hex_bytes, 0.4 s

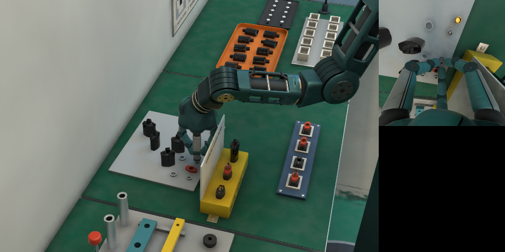R 19 938 1095, 1 100 0, 83 -1 -56, 13, tips 0 -14 152, 13 7 153, -13 7 153. Base. Camera 979, 0 62 79, 100 0 0

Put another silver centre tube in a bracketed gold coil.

7FF7FF898800800800EAF800800800800800800800800800800800800
